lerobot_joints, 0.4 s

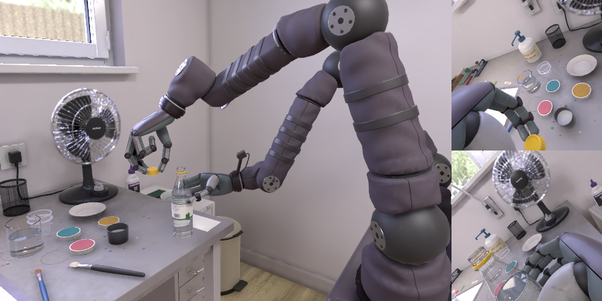R joints -39 45 -13 121 -10 -52 77, 614 149 116, 21 94 -26, 98 -22 0, 50, tips 16 10 140, 21 73 141, 4 75 140, -13 73 136, -27 72 121. L joints -50 20 -42 106 -48 46 77, 625 249 223, 0 0 -100, -78 -63 0, 22, tips 15 -22 139, 24 -59 140, 6 -60 141, -9 -37 58, -23 -35 52. Torso joints 378. Camera 27 782 452, 56 -80 -23, -82 -57 1
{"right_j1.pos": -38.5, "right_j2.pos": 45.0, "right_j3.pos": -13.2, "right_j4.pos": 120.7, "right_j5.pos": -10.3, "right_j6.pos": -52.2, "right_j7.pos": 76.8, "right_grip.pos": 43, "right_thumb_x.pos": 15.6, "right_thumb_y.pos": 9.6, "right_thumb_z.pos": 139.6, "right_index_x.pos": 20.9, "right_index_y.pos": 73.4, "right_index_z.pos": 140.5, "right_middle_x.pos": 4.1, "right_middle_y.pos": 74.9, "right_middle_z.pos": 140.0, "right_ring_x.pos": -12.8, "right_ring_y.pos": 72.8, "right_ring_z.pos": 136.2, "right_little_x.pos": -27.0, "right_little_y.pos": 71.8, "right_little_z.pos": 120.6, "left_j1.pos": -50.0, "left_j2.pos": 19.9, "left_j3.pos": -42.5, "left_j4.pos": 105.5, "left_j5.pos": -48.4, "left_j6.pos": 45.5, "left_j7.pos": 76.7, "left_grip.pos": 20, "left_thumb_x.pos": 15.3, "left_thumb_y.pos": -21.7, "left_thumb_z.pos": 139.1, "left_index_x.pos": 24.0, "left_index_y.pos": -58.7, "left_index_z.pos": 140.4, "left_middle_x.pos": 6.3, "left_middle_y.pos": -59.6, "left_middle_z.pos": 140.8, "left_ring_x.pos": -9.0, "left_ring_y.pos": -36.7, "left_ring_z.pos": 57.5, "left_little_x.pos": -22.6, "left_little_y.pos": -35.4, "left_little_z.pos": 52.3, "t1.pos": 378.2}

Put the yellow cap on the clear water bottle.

{"right_j1.pos": -38.6, "right_j2.pos": 45.0, "right_j3.pos": -13.2, "right_j4.pos": 120.7, "right_j5.pos": -10.2, "right_j6.pos": -52.2, "right_j7.pos": 76.8, "right_grip.pos": 31, "right_thumb_x.pos": 16.2, "right_thumb_y.pos": 24.5, "right_thumb_z.pos": 137.7, "right_index_x.pos": 20.1, "right_index_y.pos": 64.1, "right_index_z.pos": 138.5, "right_middle_x.pos": 4.2, "right_middle_y.pos": 70.8, "right_middle_z.pos": 139.0, "right_ring_x.pos": -12.6, "right_ring_y.pos": 70.7, "right_ring_z.pos": 135.8, "right_little_x.pos": -27.0, "right_little_y.pos": 71.7, "right_little_z.pos": 120.6, "left_j1.pos": -56.4, "left_j2.pos": 28.1, "left_j3.pos": -40.5, "left_j4.pos": 98.9, "left_j5.pos": -42.4, "left_j6.pos": 60.1, "left_j7.pos": 91.3, "left_grip.pos": 7, "left_thumb_x.pos": 16.4, "left_thumb_y.pos": -35.3, "left_thumb_z.pos": 136.7, "left_index_x.pos": 22.5, "left_index_y.pos": -52.5, "left_index_z.pos": 138.9, "left_middle_x.pos": 6.1, "left_middle_y.pos": -51.8, "left_middle_z.pos": 137.8, "left_ring_x.pos": -9.0, "left_ring_y.pos": -36.8, "left_ring_z.pos": 57.6, "left_little_x.pos": -23.3, "left_little_y.pos": -34.9, "left_little_z.pos": 51.8, "t1.pos": 378.2}
